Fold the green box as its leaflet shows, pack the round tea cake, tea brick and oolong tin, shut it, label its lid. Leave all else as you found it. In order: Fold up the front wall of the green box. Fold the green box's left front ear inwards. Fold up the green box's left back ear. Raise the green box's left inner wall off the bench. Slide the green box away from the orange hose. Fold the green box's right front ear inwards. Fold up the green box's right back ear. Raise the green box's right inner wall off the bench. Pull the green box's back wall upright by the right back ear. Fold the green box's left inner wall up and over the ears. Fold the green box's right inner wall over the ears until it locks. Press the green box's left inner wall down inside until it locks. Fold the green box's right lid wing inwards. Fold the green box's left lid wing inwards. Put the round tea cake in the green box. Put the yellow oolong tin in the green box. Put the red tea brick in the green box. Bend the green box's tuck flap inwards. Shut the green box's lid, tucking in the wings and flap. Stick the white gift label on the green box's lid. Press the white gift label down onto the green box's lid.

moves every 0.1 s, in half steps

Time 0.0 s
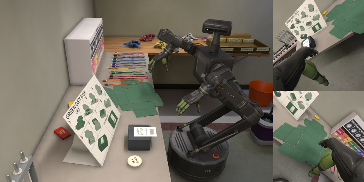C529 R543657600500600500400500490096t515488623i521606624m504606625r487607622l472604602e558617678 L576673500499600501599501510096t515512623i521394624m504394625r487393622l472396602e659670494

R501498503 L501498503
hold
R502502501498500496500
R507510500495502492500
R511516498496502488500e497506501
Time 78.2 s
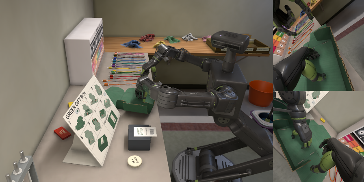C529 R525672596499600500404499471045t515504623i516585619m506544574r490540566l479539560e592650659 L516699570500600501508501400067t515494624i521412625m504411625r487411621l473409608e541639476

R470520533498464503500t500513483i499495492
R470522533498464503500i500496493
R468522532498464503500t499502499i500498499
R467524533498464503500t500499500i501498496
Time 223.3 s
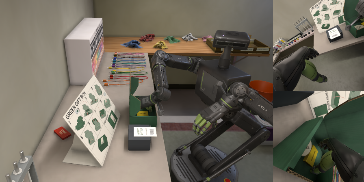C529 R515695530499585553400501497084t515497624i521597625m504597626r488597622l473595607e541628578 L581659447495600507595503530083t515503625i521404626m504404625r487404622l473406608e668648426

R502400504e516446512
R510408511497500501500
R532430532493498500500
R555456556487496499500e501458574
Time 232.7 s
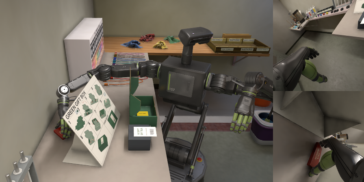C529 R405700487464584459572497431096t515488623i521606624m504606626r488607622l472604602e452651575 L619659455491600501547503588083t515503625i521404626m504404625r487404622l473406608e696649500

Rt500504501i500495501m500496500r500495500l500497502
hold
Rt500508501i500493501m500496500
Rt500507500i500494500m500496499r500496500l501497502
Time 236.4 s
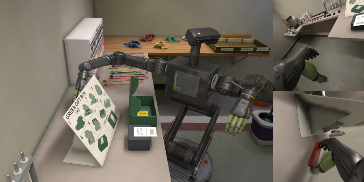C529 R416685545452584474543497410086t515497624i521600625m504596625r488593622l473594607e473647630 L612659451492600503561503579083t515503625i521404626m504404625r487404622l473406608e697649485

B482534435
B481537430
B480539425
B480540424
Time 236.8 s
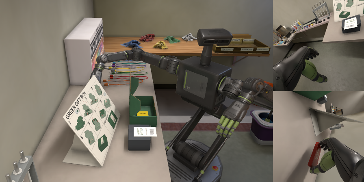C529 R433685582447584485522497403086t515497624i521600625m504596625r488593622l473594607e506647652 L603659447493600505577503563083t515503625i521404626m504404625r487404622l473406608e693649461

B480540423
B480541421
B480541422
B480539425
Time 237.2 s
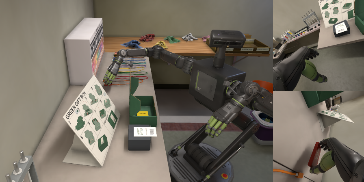C529 R459685616445584498498496400086t515497624i521600625m504596625r488593622l473594607e547647666 L593659444494600506590503543083t515503625i521404626m504404625r487404622l473406608e683648437

B481537428
B483534434
B484531441
B485528447
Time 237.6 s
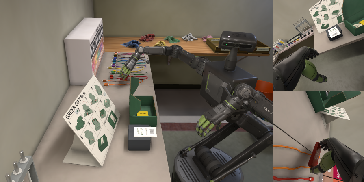C529 R486685639446584509478497402086t515497624i521600625m504596625r488593622l473594607e584647671 L583659444495600507597503525083t515503625i521404626m504404625r487404622l473406608e670648419

B487523455
B490519463
B493514473
B495508483
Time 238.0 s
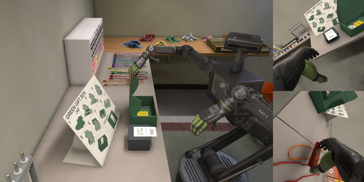C529 R502685648447583514469497405086t515497624i521600625m504596625r488593622l473594607e605647670 L579659445496600508599503515083t515503625i521404626m504404625r487404622l473406608e661648409

B498503493
hold
Rt501521501m502498500
hold
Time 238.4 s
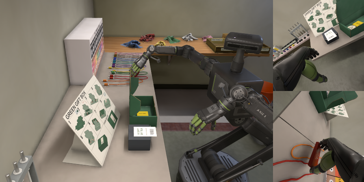C529 R503685650447584515468497405086t515497624i521600625m504596625r488593622l473594607e607647670 L578659445496600508599503514083t515503625i521404626m504404625r487404622l473406608e660649409

hold
hold
R520490458501514498500
R538484418501528498500
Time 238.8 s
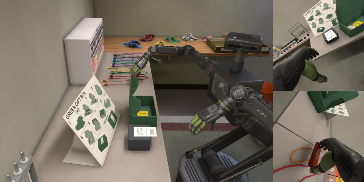C529 R506684644449584519461497408086t515497624i521600625m504596625r488593622l473594607e609648671 L578659445496600508599503514083t515503625i521404626m504404625r487404622l473406608e660649409

R545478403501532503500
R545478403499532502500
R544478405497532501500
R542480404500532500500
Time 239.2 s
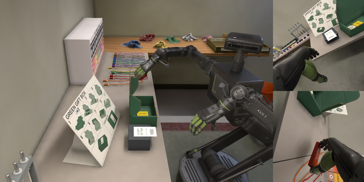C529 R515680626453584529443497418086t515497624i521600625m505596625r488593622l473594607e612648672 L578659445496600508599503514083t515503625i521404626m504404625r487404622l473406608e660649409

R542480404500532500500
R541480403498532499500e441468474
R541480403498532499500
R537480400499534502500
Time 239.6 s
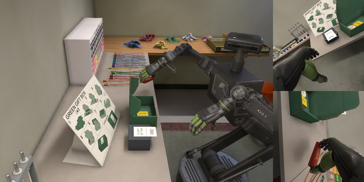C529 R526676602463584540423497436086t515497624i521600625m505596625r488593622l473594607e600642667 L578659445496600508599503514083t515503625i521404626m504404625r487404622l473406608e660649409

R531486399499534502500
R524488395498534499500
R515492394498534499500e394446383
R508494394500534500500
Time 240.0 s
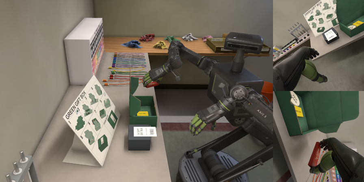C529 R531674582473584547411496455086t515497624i521600625m505596625r488593622l473594607e577631646 L578659445496600508599503514083t515503625i521404626m504404625r487404622l473406608e660648409

R502496392500534500500e420460357
R498498392498534499500e443452350
R485498400500532500500e471442356
R471500411500528500500t500520501i499481502e489446365
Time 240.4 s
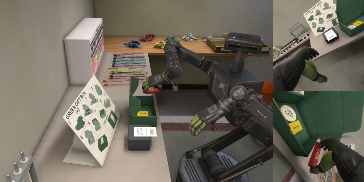C529 R529674557488584554402497483086t515497624i521600625m505596625r488593622l473594607e564620614 L578659445496600508599503514083t515503625i521404626m504404625r487404622l473406608e660649409

R456502432499522502500e494474394
R445504453499516502500
R442522468499512502500
R450538478499508502500
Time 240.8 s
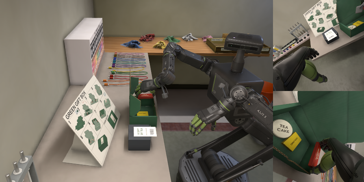C529 R518678546495584555400497495086t514497624i521600625m505596625r488593622l473594607e562620596 L578659445496600508599503514083t515503625i521404626m504404625r487404622l473406608e660648409

R470556488499504502500
R488568497
R496572502
R498568503
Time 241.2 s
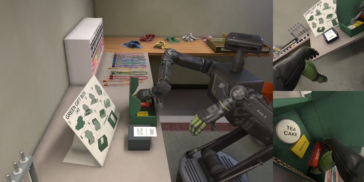C529 R515691545495584554400496497086t514497624i521600625m505596625r488593622l473594607e559629592 L578659445496600508599503514083t515503625i521404626m504404625r487404622l473406608e660648409

R501550503
R501532503500500500500t501515501i499486502m500499500
Rt500505501i500495501
R502500501t500499500i500501500m500501500r500501500l500501500
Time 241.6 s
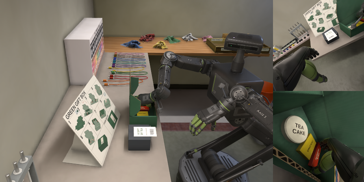C529 R515699545495584555400497496087t514495624i521600625m505596625r488593622l473594607e558634591 L578659445496600508599503514083t515503625i521404626m504404625r487404622l473406608e660648409

Rt500497500i500503500m500504500r500504500l500503499
Rt500496500i500504500m500506500r500506500l500505498
R501498503t501495499i499501500m500509500r500510500l500508496
Ri500501500m500505500
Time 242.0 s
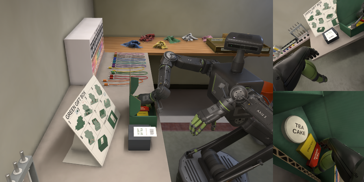C529 R515699545495584555400497496096t514491624i521604625m505603625r488601622l473600605e558634591 L578659445496600508599503514083t515503625i521404626m504404625r487404622l473406608e660648409

Rt501499500
Ri500500501l499502499
hold
hold
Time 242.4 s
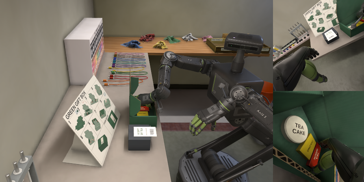C529 R515699545495584555400497496096t515490624i521604625m505604625r488604622l472602604e558634591 L578659445496600508599503514083t515503625i521404626m504404625r487404622l473406608e660648409

Rm499500500
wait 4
R502498504i500502499
hold
hold
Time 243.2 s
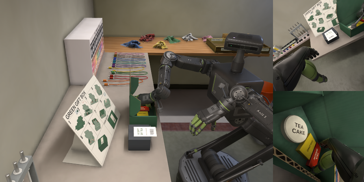C529 R515699545495584555400497496096t515490624i521602625m504604625r488604622l472602604e558634591 L578659445496600508599503514083t515503625i521404626m504404625r487404622l473406608e660648409

hold
R503472502
R503444502i500504499
R506420502i500504499
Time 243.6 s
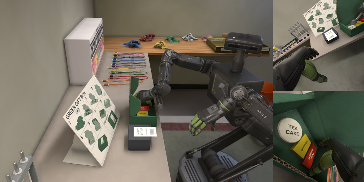C529 R515691545495584555400496496096t515490624i521602625m504604625r488604622l472602604e558631592 L578659445496600508599503514083t515503625i521404626m504404625r487404622l473406608e660648409

R511410502t500507501i500498500m500493501r500496499l500495502
R519406500493500503500t500513500i500489500m500487500r500490499l501491504e516448515
R531412500487498509500t500513500i500488500r500489500l501490505e519448526
R543424499480494516500t500509500i500490500m500490500r500490500l500495502e519456538
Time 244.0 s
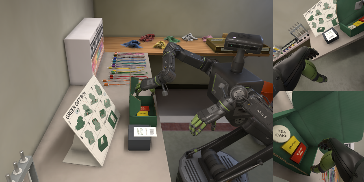C529 R520672545490587549400491495074t515503624i521592625m504592625r488594622l473591608e562620596 L578659445496600508599503514083t515503625i521404626m504404625r487404622l473406608e660648409

R552440497475492520500t500505500i500498500m500498500e518466542 L497496505500502500500r500502500l500498499
R545444496474492522500t500502500i500497500m500497500 L474492519503514507500t500496501i500502500m500501500
R532442494474492522500t500506500i500497500m500499500 L448488533504526512500t500498500m500502500
R511438493477492525500t500499500i500499500 L438484539505530515500t500496500
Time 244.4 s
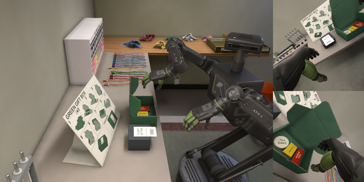C529 R528659542472591530404473492065t515508624i521588626m504589625r488589621l473591609e565613606 L570657450492599511600508501079t515500625i521406626m504405625r487406622l473407608e657646409

R494434494482490529500t500499500 L434484541506530516500t500491501i500504501m500503500l499497499
R479430496483490530500 L435484539506532516500t501500500i500501500m500501500
R470428495485490531500e516482524 L437486540508532514500t500503500i500500499
R467426496485490531500 L437486540508532514500t500505499i500498499m500499500
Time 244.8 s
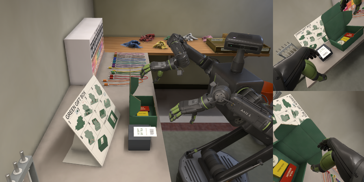C529 R522643540449585516414450490067t515506624i521589626m504589625r488589622l473591609e569610612 L555654458485597519595520478077t515499625i521407625m504407625r487406622l472405607e649640409

R466426497485490531500 L435484539506532516500
R466428497487490532500 L435484539506530516500
R468430499486490534500 L437484540506530516500e446476513
R468432499486490534500e507498519 L437484540506530516500
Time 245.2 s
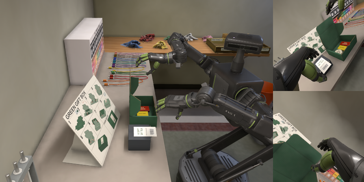C529 R513627538430571502429430490067t515506624i521589626m504589625r488589622l473591609e571609617 L540651467479594528585532457079t515500625i521406625m504406625r487406622l472404607e637635411

R466432497487490532500e505500515 L437484540506532516500
R457438494486490529500e497508508 L437486540506532516500
R447452490488490526500e492514502 L435484539506530516500
R442476487491494518500e486518489 L435484539506530516500
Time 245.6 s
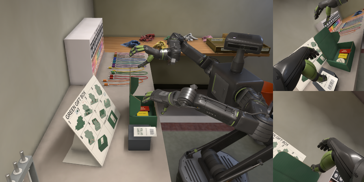C529 R502615536417555491445417493067t515506624i521589626m504589625r488589622l473591609e570610618 L525648476476590538568543441079t515500625i521406625m504406625r487406622l472404607e622633416

R440496486496498510500e482518477 L437484540506532516500
R440506483e480518471 L437484540506532516500
R446510485e482518472 L437482540506530516500e411524558
R468508491e490512482 L434484541505530515500e405530572
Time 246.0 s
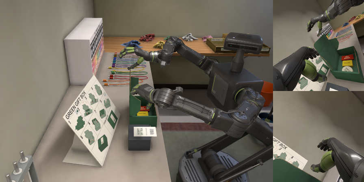C529 R489617532416553490447415493067t515506624i521589626m504589625r488589622l473591609e566614612 L510644484477585548547553429079t515500625i521406625m504406625r487406622l472404607e603637426

L440486538505528515500e411526581
L465490525504518509500e447514557
Le479504522
L503496499
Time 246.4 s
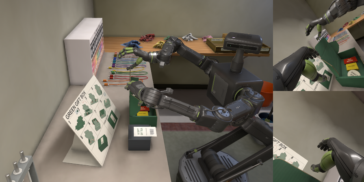C529 R489617532416553490447415493067t515506624i521589626m504589625r488589622l473591609e566614612 L504643489478582552535557425079t515500625i521406625m504406625r487406622l472404607e590640438

hold
hold
hold
R501508503
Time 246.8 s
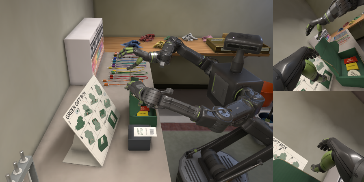C529 R489617531416553490447415493067t515506624i521589626m504589625r488589622l473591609e566614612 L504643489478582552536557426079t515500625i521406625m504406625r487406622l472404607e590641438

R502516504
R502518504
R505516503
R518512502
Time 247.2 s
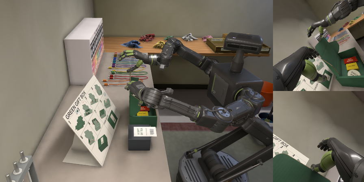C529 R490621532416553490447415493065t515508625i521589626m504589625r488589622l473591609e565616612 L504643488478582552536557426079t515500625i521406625m504406625r487406622l472404607e590641438

R532506501
R539506501t500496500
R538508503t500495500e505494508
R537510502t500494500e506492506
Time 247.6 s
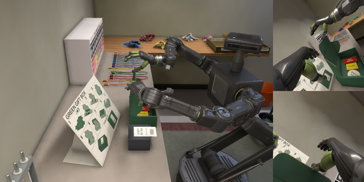C529 R498622532416553490448415493064t515509625i521589626m504589625r488589622l473591609e566616614 L504643488478582552536557426079t515500625i521406625m504406625r487406622l472404607e590640438

R537512502t501493500e504496505
R537514502t501492499e501500506
R537516502t501491499e500500504
R534518503t501490499e501500503
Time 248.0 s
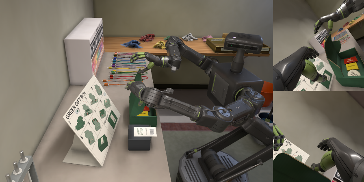C529 R506624532416553490448415494064t515509624i521589626m504589625r488589622l473591609e567615616 L504643489478582552536557426079t515500625i521406625m504406625r487406622l472404607e590640438

R532520501500500500500t501489499e500502500
R533524500e498504499
R532526501t501488499e497504498
R531528500
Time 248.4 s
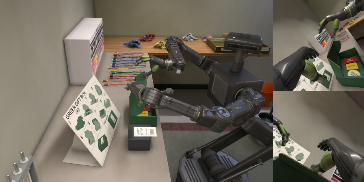C529 R512628533416553490448415494069t515505624i521589626m504589625r488589622l473591609e567615616 L504643489478582552536557426079t515500625i521406625m504406625r487406622l472404607e590640438

R528530501
R526532500
R523534501
R518536502t500494499
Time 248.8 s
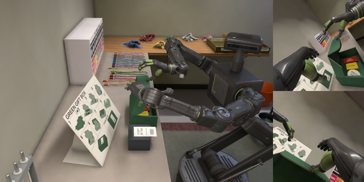C529 R517635533416553490448415494069t515504624i521589626m504589625r488589622l473591609e566617615 L504643489478582552536557426079t515500625i521406625m504406625r487406622l472404607e590640438

R512538500e493512493
R500540500t500494499
R493538500
R486536500
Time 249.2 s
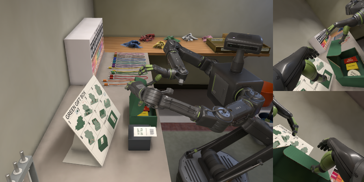C529 R516643533416553490448415494069t515504624i521589626m504589625r488589622l473591609e564620614 L504643488478582552536557426079t515500625i521406625m504406625r487406622l472404607e590641438

R486528500
R504492505501498498500t501496500
R523458512502496494500t501497500e519470519
R525450528502492482500t500501500
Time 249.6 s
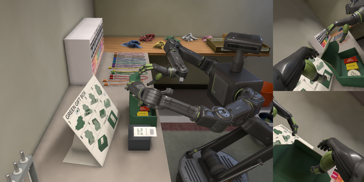C529 R518640534418556489444417492073t516500624i521589626m504589625r488589622l473591609e565619616 L504643488478582552536557426079t515500625i521406625m504406625r487406622l472404607e590640438

R517458544505488473500t499504501
R507468552506486468500t499504501
R502478549506484468500
R498488548508480472500t500502500
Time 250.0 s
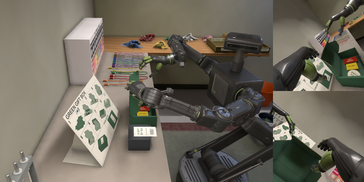C529 R519635545435574484428433480069t515504625i521589626m504589625r488589622l473591609e573616632 L504643489478582552536557426079t515500625i521406625m504406625r487406622l472404607e590640438

R494496546511476476500e540508563
R490500546512476477500
R491502544512474477500
R491506544511474479500
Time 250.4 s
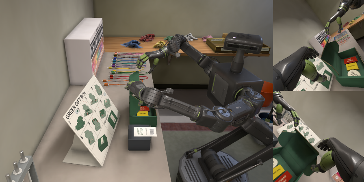C529 R518636554453586480424449461068t515505624i521589626m504589625r488589622l473591609e581619645 L504643489478582552536557426079t515500625i521406625m504406625r487406622l472404607e590641438

R491506544513474480500
R491508544513474480500
R492506542511474479500
R492508542510470480500
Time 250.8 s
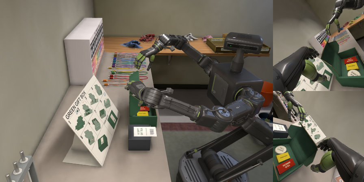C529 R516638564471594480427465442068t515505624i521589626m504589625r488589622l473591609e584622650 L504643489478582552536556426079t515500625i521406625m504406625r487406622l472404607e590640438

R490510539508468484500t500494500i500505500m500505500r500505500l500505498
R483512534501468491500e496522507
R479512529495466497500m500505500e494526506
R476512523488468504500
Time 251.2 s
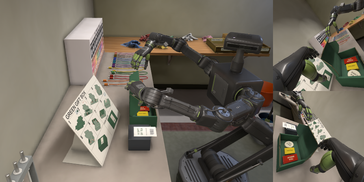C529 R512640571481595474441468426078t515500624i521593626m504594625r488594622l472596607e584628652 L504643489478583552536556426079t515500625i521406625m504406625r487406622l472404607e590640438

R474510514483470508500
R473508509479472510500
R473508504478474512500
R473510504477476514500
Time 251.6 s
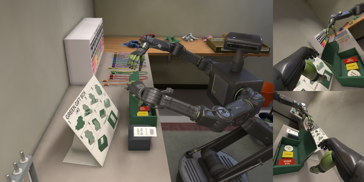C529 R505642572481587455461451422079t515499624i521593626m504594625r488594622l472596607e581637652 L504643489478583552536556426079t515500625i521406625m504406625r487406622l472404607e590640438

R475508503480478513500
R485504502487486509500
hold
hold
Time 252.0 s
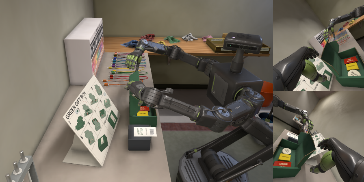C529 R502643572481582446470443423079t515499624i521593626m504594625r488594622l472596607e578643650 L504643489478583552536556426079t515500625i521406625m504406625r487406622l472404607e590640438

hold
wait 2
R501498498
R502498497
hold
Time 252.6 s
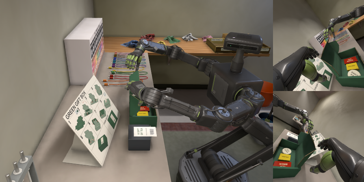C529 R502643572481582447470443423079t515499624i521593626m504594625r488594622l472596607e578642650 L504643489478583552536556426079t515500625i521406625m504406625r487406622l472404607e590640438

hold
hold
R494502472502504497500 L491502525499496497500
R484504447502510494500 L482504548499490494500
R487506442502508497500e478484472 L486508552
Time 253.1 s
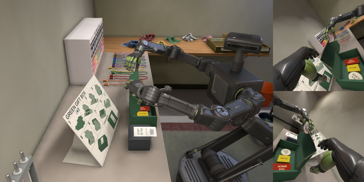C529 R500644566482583448466445424079t515499624i521593626m504594625r488594622l472596607e575641647 L502644494478583551540555427079t515500625i521406625m504406625r487406622l472404607e589640440

R496508450e483486478 L496508547
R503508454 L501508543500498500500
R505508456500500500500 L501506543
R505506463 L501506536e495498508
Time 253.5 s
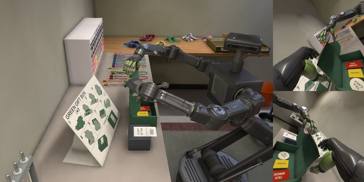C529 R500646556481584449464446424079t515499624i521593626m504594625r488594622l472596607e572640643 L500646504478584550541555427079t515500624i521406625m504406625r487406622l472404607e587641442

R503504469 L502504530
R503504473t500501500 L503502525
R504504474 L503506525
R507510478 L504510519500502500500
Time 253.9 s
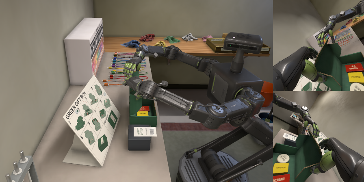C529 R500648550482584449464446424080t515498624i521593626m504594625r488594622l472596607e570639641 L500647510478584550541555427080t515501624i521406625m504406625r487406622l472404607e586641444

R510518485498498503500 L509516513501504503500
R520518494496492507500t501502501 L522516507505510508500
R536514499494484510500t501503501 L536516504505516510500t501498500
R542516498495480511500 L543518503505518510500
